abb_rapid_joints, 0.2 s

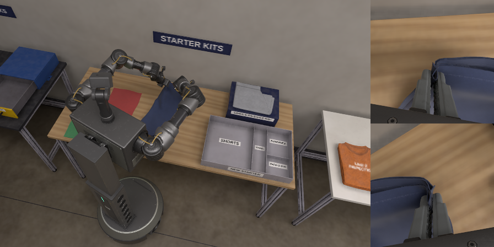R joints 100 6 -125 75 -49 -14 -19, 716 -102 210, 55 0 -83, 0 -100 0, 4. L joints 100 6 -125 75 -49 -14 -19, 717 101 211, 56 0 -83, 0 -100 0, 7. Torso joints 822. Base. Camera -450 -708 1681, 52 27 -81, 53 -85 5
T_ROB_R: MoveAbsJ [100.4,6.0,-124.6,75.2,-49.1,-13.6,-18.5], vmax, fine, tool0;
T_ROB_R: g_MoveTo 4.3;
T_ROB_L: MoveAbsJ [100.3,6.2,-124.5,75.2,-48.8,-13.9,-18.7], vmax, fine, tool0;
T_ROB_L: g_MoveTo 6.5;
Set_torso [822.1];
Set_base [0.0,0.0,0.0];

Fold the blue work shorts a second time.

T_ROB_R: MoveAbsJ [98.8,5.6,-125.2,73.3,-47.4,-15.4,-19.9], vmax, fine, tool0;
T_ROB_R: g_MoveTo 0.0;
T_ROB_L: MoveAbsJ [98.8,5.5,-125.1,73.0,-47.3,-15.3,-20.0], vmax, fine, tool0;
T_ROB_L: g_MoveTo 4.3;
Set_base [-0.1,0.0,0.0];
